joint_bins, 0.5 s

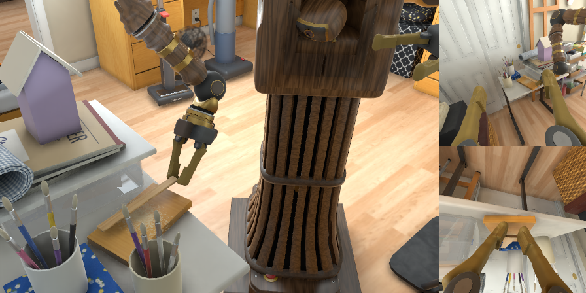R joints 109 42 20 134 20 71 -17, 389 -322 749, 57 -28 -77, 61 77 18, 19. L joints 148 37 8 142 100 -51 2, 376 86 1043, 41 -91 -7, -91 -41 8, 100. Torso joints 328. Camera 1108 -173 1348, -81 -7 -58, -8 100 0

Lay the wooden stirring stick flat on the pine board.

126 128 129 127 129 128 124 0 129 128 128 128 128 128 129 255 127
